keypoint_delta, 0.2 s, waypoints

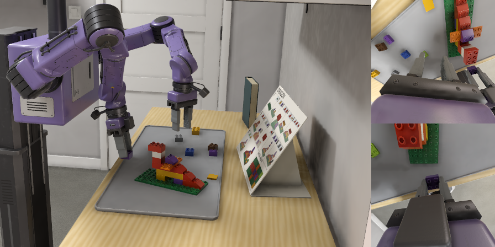R -181 558 1408, 20 98 -5, -26 0 -97, 31. L 1 487 1482, 0 100 0, -74 0 -68, 42. Base. Camera 655, 1 31 95, 100 -3 0

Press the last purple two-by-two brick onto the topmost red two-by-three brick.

R535440496491500469506500528 L539518549489500508512500491 B500500500
